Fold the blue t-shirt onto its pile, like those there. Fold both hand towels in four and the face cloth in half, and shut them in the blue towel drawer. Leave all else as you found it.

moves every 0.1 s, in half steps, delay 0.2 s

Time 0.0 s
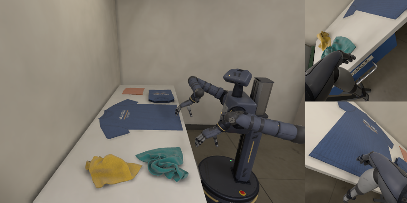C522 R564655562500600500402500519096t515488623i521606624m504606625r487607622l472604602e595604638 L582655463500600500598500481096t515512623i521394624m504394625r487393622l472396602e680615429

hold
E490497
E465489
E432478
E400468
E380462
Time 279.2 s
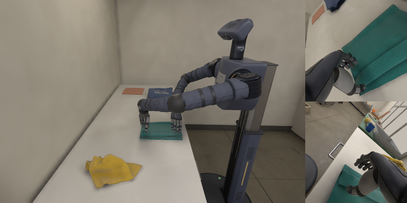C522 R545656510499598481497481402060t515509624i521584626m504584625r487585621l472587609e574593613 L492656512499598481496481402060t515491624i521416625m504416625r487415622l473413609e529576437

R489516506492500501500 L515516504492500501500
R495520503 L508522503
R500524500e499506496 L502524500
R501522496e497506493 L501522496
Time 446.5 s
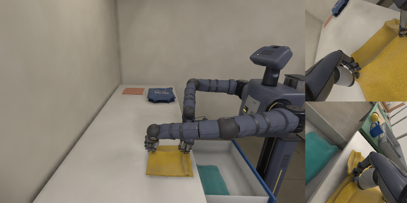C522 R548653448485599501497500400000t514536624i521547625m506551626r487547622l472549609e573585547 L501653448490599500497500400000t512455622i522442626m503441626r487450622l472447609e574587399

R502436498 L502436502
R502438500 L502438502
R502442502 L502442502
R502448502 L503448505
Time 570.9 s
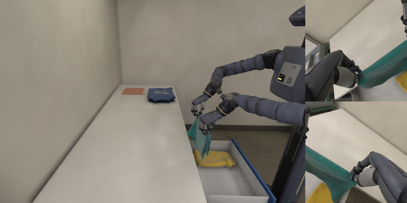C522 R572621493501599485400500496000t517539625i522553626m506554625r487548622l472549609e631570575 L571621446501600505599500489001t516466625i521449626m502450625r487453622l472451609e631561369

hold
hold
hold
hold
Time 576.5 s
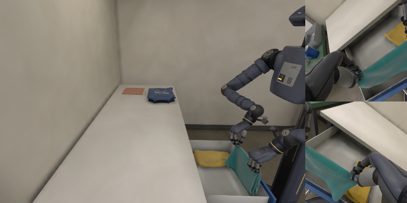C522 R626653459506599484400505495000t517539625i522553626m506554625r487548622l472549609e639598548 L625652413506600505599495489001t516466625i521449626m502450625r487453622l472451609e671562342

R502516500 L504518501
R502516500500500502500 L502516498500500502500
R502516500 L502514498
R502514500 L502514500
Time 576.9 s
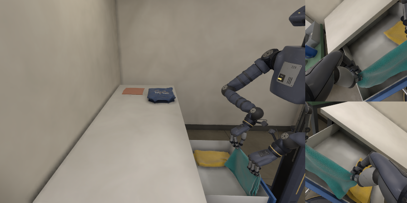C522 R627657459506599484400505495000t517539625i522553626m506554625r487548622l472549609e640599548 L625657413505600505599495489001t516466625i521449626m502450625r487453622l472451609e671565343

R502512500 L502512500
R502512500 L500510500
R502512500500500502500 L500510500500500502500
R500510500 L502510500
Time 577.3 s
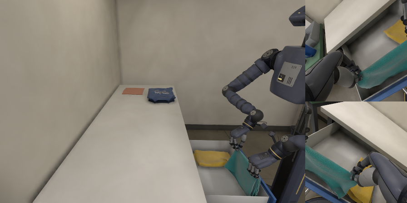C522 R627660459505599484400504495000t517539625i522553626m506554625r487548622l472549609e641600548 L625660412505600505599496489001t516466625i521449626m502450625r487453622l472451609e671566344

R500508500 L502508500
R500506500 L500506500
L500504500
hold
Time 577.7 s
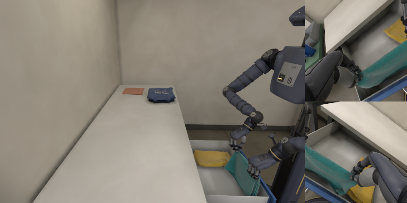C522 R627662459504599484400503495000t517539625i522553626m506554625r487548622l472549609e642601548 L625661413504600505599497489001t516466625i521449626m502450625r487453622l472451609e671567344

hold
hold
hold
hold
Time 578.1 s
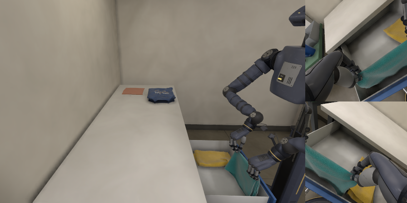C522 R627662459504599484400503495000t517539625i522553626m506554625r487548622l472549609e642601548 L625662412504600505599497489001t516466625i521449626m502450625r487453622l472451609e671568344

hold
hold
hold
hold
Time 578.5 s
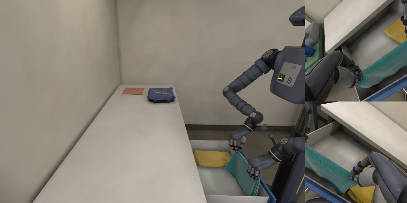C522 R627662459504599484400503495000t517539625i522553626m506554625r487548622l472549609e642601548 L625662412504600505599497489001t516466625i521449626m502450625r487453622l472451609e671568344

hold
hold
hold
R494506501e494496499 L494506501
R487512502e492496498 L487512502502500502500
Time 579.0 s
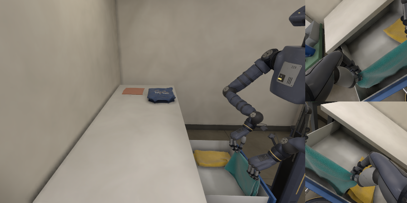C522 R627662459504599484400503495000t517539625i522553626m506554625r487548622l472549609e642601548 L625662412504600505599497489001t516466625i521449626m502450625r487453622l472451609e671568344

R484516501500500502500e496498499 L484516501
R484516501 L482518500
R479518502502500502500 L479518502500500502500
R477520502 L475518501e482510511
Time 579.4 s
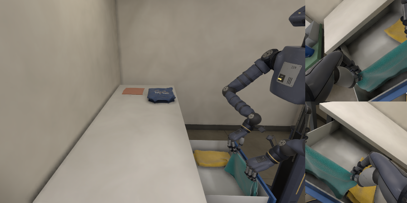C522 R624665459503599484400502495000t517539625i522553626m506554625r487548622l472549609e641600547 L622665413503600505599498489001t516466625i521449626m502450625r487453622l472451609e669570346

R473520503500500502500 L471520500500502502500e481510513
R467520502499500504500 L467522502501502504500e483514513
R463522503499500504500 L465524503501500504500
R461522502499500504500 L461522502499500504500
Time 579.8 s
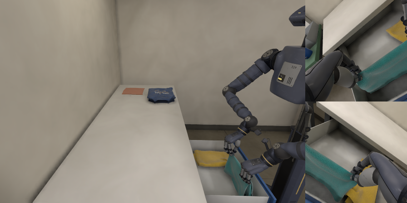C522 R618670460501599485400500495000t517539625i522553626m506554625r487548622l472549609e641600546 L616670413501600506599500488001t516466625i521449626m502450625r487453622l472451609e665572348

R456522504501500504500 L457520502499500504500
R453522503501500506500e492494488 L453522503501500506500
R449522502499500506500e491494486 L449524502501498506500
R449524502499500506500e493496484 L449524502501500506500
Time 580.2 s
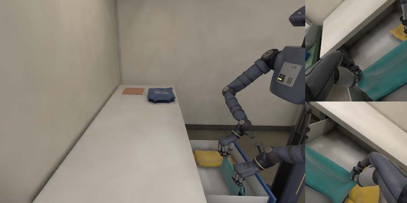C522 R610674460499599485400498495000t517539625i522553626m506554625r487548622l472549609e640600545 L608674413498600506599502488001t516466625i521449626m502450625r487453622l472451609e662576351

R449524502501500506500 L449524502501500506500m504513493
R449526502500500508500 L449524502500500508500
R451526503500500508500 L451526503498500508500
R453526503500500508500 L451526503498500508500
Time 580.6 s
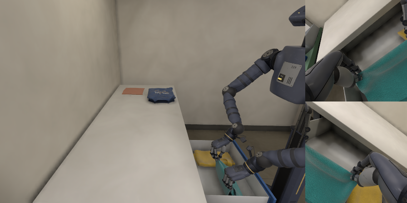C522 R597680460493599485400493495000t517539625i522553626m506554625r487548622l472549609e639599541 L595680414493600506599508489001t516466625i521449626m501450625r487453622l472451609e657582358

R453524503500500510500 L453526503500500510500e484526529
R455526503500500510500 L455526501500500510500t506453473
R459526502500500508500e500502467 L457524502500498508500
R461524501500500508500e501500465 L461524502500498508500
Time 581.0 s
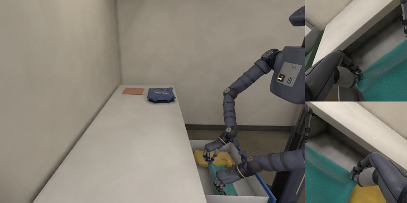C522 R586686461487598485401486495000t517539625i522553626m506554625r487548622l472549609e639601535 L584686414487599506598514488001t516466625i521449626m501450626r487453622l472451609e654587364

R463522501500500508500e505504466 L465524501500500508500
R467522502500500508500e509506465 L469524502500500508500
R471520502500500508500 L469520502500500508500
R475520501498500508500 L473518501500500508500
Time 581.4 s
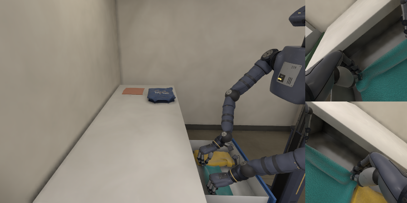C522 R579691461482597485402482495000t517539625i522553626m506554625r487548622l472549609e640601529 L577691415482598506598519489001t516465625i521449626m501450626r487453622l472451609e653592370

R475518501499502506500 L475516501
R479514502501502506500e517510465 L482514500499500506500
R490508500501500504500 L490508500
hold
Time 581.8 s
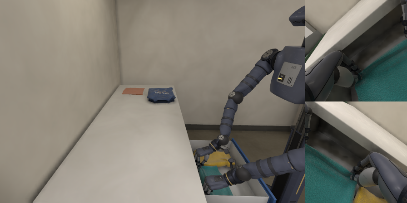C522 R572695461477596485403476495000t517539625i522553626m506554625r487548622l472549609e643603520 L571695415477597507596524489001t516465625i521448626m501449626r487453622l472451609e653598378

hold
hold
hold
R502494500 L502494500
R504488501500500498500 L504488499500498498500
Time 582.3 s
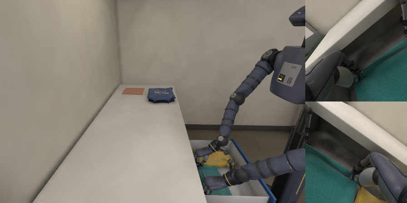C522 R572695461477596485403476495000t517539625i522553626m506554625r487548622l472549609e644603519 L570695415476597506596525489001t516465625i521448626m501449626r487453622l472451609e654599378

R506484501e501504527 L504482499
R506482501498500498500e505506527 L506482499500500498500
R508480502498500498500 L508480502501500496500
R508478500501500496500 L509478498499500496500
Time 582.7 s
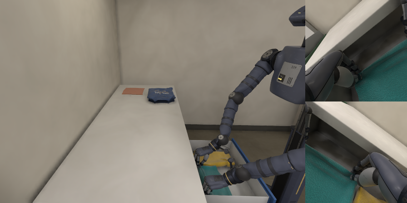C522 R573693461478596485403477495000t517539625i522553626m506554625r487548622l472549609e643604524 L571693415477597506597524489001t516465625i521448626m501449626r487453622l472451609e653596375

R510478500501500496500 L511478498499500496500
R513476498499500496500 L511476498501500496500
R514474501499500496500 L512472500501500494500
R514470501499500494500 L515470499499500494500
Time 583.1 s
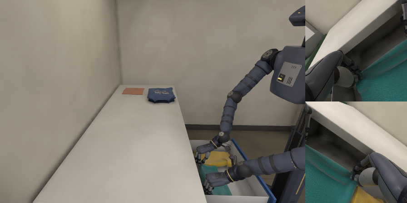C522 R575688461480597485402479495000t517539625i522553626m506554625r487548622l472549609e642603530 L574688415480598506597521489001t516465625i521448626m501449626r487453622l472451609e652592370

R516468501499500494500 L516468499499500494500
R516466499499500494500 L518466500500500492500e491464474
R519464498500500492500 L519464498500500492500e489460473
R520460500500500490500 L521460498500500492500
